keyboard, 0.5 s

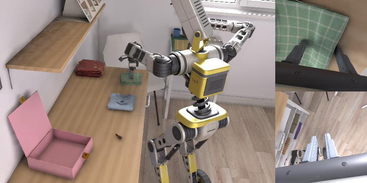R 409 751 1826, -16 95 25, 85 0 53, 18. L 15 988 1817, 0 100 -4, -7 4 100, 66. Base. Camera 1002, 3 53 85, 100 -6 0

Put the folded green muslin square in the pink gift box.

L> f4 s1
